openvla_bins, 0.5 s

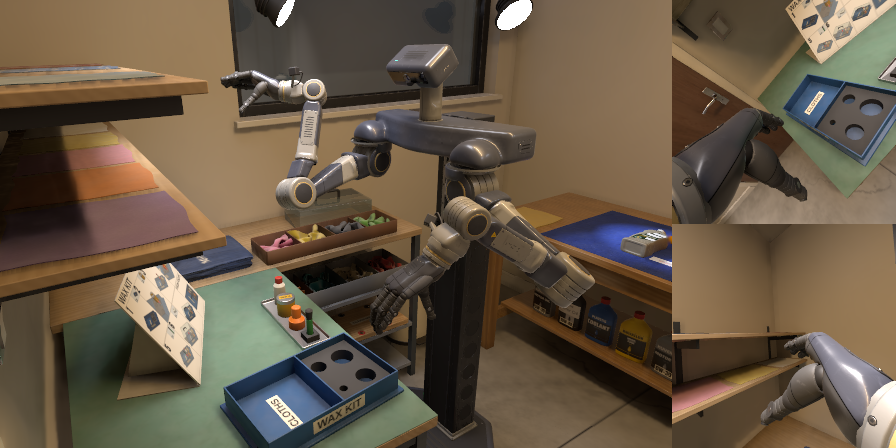R -297 -376 1372, -86 49 -11, -50 -81 29, 96, tips 15 -12 123, 21 106 124, 4 106 125, -13 107 122, -28 104 102. L 136 189 944, 3 94 35, 98 -10 20, 96, tips 15 12 123, 21 -106 124, 4 -106 125, -13 -107 122, -28 -104 102. Base. Camera 1576, -3 -94 -35

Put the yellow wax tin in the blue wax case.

145 143 63 159 54 137 255 128 128 128 128 128 128 128 128 128 128 128 128 128 128 128 128 128 128 128 128 128 255 128 128 128 128 128 128 128 128 128 128 128 128 128 128 128 128 128 128
